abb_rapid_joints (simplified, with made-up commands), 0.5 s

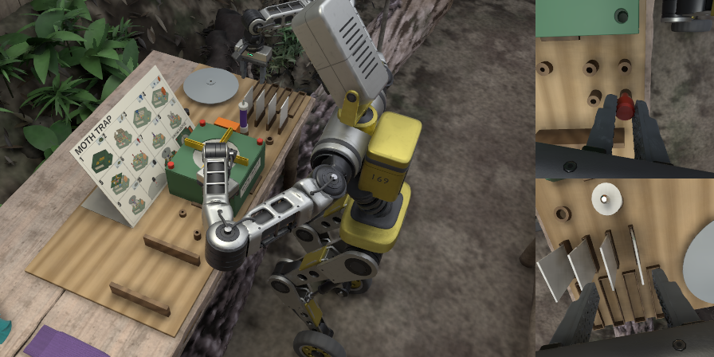R joints 112 52 -105 101 -77 90 -43, 446 -244 205, 0 0 -100, 100 1 0, 55. L joints 113 68 -112 132 -84 83 -42, 325 246 147, 0 0 -100, -97 25 -1, 18. Torso joints 348. Base. Camera -113 1003 1289, 24 -60 -76, -92 -40 3
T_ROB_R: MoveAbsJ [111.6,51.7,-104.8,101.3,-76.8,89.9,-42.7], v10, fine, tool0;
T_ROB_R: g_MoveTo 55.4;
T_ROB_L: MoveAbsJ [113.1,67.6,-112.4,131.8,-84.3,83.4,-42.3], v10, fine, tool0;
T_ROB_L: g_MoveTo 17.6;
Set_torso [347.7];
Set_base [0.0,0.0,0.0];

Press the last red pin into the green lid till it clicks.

T_ROB_R: MoveAbsJ [110.0,40.1,-104.0,101.1,-75.4,86.2,-32.0], v200, fine, tool0;
T_ROB_L: MoveAbsJ [117.0,51.7,-107.8,130.1,-74.9,82.2,-29.7], v200, fine, tool0;
T_ROB_L: g_MoveTo 0.0;
Set_torso [348.9];
